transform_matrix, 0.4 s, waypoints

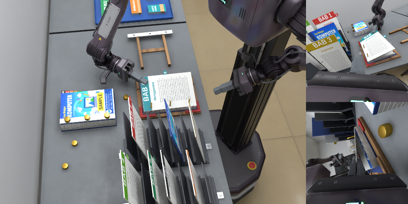R 330 -200 69, -38 91 -16, -13 -23 -96, 3. L 183 55 173, 75 -43 -51, -63 -69 -36, 0. Base. Camera 852 582 1252, -34 -47 -82, -81 58 0
right matrix: 0.913 -0.134 -0.385 0.330 0.349 -0.227 0.909 -0.200 -0.209 -0.965 -0.161 0.069; gripper: 0.003
left matrix: 0.194 -0.634 0.748 0.183 -0.587 -0.686 -0.430 0.055 0.786 -0.355 -0.506 0.173; gripper: 0.000
base: 0.000 0.000 0.000

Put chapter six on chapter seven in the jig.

right matrix: 0.913 -0.135 -0.385 0.330 0.350 -0.225 0.909 -0.200 -0.210 -0.965 -0.159 0.069; gripper: 0.022
